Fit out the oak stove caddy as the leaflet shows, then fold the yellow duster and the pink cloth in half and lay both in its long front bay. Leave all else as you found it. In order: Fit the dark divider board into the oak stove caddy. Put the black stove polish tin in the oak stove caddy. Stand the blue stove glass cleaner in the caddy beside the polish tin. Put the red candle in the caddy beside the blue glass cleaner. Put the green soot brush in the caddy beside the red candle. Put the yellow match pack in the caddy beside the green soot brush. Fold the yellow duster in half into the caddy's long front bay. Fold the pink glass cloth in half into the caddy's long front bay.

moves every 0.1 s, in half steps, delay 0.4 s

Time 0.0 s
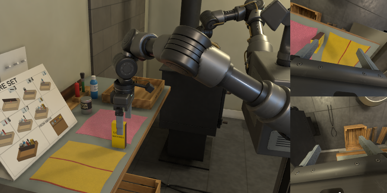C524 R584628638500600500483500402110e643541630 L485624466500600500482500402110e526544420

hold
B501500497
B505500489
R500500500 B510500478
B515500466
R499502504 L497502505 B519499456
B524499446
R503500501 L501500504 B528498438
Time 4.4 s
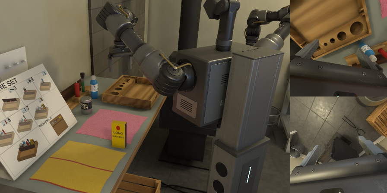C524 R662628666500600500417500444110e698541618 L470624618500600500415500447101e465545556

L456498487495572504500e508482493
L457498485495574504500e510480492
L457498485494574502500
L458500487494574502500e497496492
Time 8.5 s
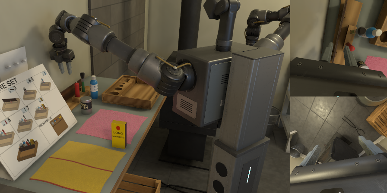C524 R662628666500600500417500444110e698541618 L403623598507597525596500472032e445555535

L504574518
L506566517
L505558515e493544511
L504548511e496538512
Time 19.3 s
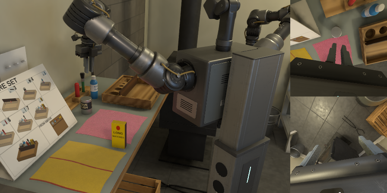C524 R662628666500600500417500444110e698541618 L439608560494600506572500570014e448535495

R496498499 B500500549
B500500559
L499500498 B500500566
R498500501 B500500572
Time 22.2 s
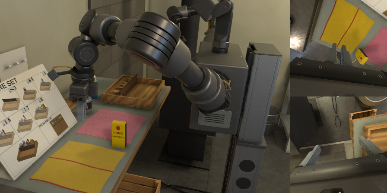C524 R543628677500600500478500402110e602541667 L453608447492600500505500600014e505535406

R480444433475472544500e592552497
R469448426474464549500e579566503
R461454420475460551500e563576511
R451460417477456550500
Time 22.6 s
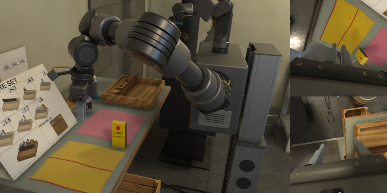C524 R541621671487599490485488402076e610540664 L453608446492600500505500600014e505536406

R442464414477452552500
R436468414479450551500
R432472411480450549500
R429476406482450546500
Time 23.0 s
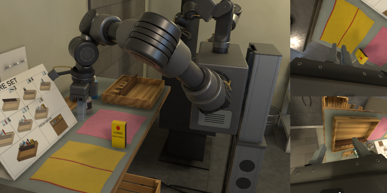C524 R536611657461586468515471405076e625552665 L453608447492600500505500600014e505536406

R426478404482454546500
R425482401477456545500
R427486400474458542500
R429488399471460541500
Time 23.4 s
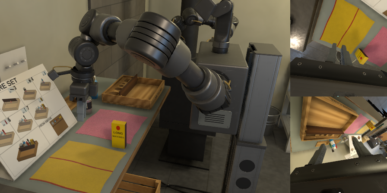C524 R524605639451565442554471421076e625567671 L453608447492600500505500600014e505536406

R431490399471460539500
R433490400470460537500
R435490406476460535500
R439486411490458535500
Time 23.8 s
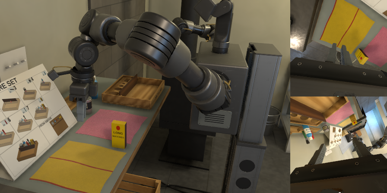C524 R510602620457541420582481446076e610582680 L453608447492600500505500600014e505536406

R443482411506456536500
R446480413522456535500
R448488412534462533500
R446500415544468532500
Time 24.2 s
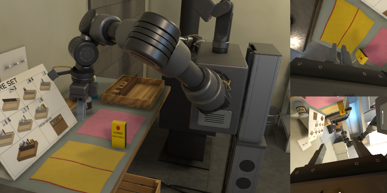C524 R497600601474516405596496473076e584601683 L453608447492600500505501600014e505536406

R444516415549474532500e366408439
R444532420553476533500
R444546426556480534500
R443558435558480536500e409402416
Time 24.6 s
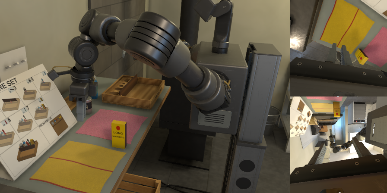C524 R487597584497527404598520502076e550604675 L453608447492600500505501600014e505535406

R440564446560480535500e417408409
R439570457563480536500e429412406
R441570467561480537500e441420404
R440570478561478539500e453418402
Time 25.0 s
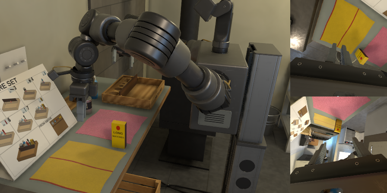C524 R476604568502558419589536528076e526587662 L453608447492600500505501600014e505535406

R439566487561478539500e457428396
R439560493561476539500e461442395
R438556497561474539500e465450389
R437548500561472537500e475448386
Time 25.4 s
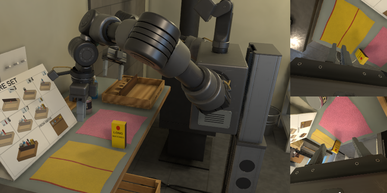C524 R463619560492587452571539559076e510566639 L453608446492600500505501600014e505535406

R437540500561470537500
R443528500556472534500
R453520497545474529500
R465512497534480520500
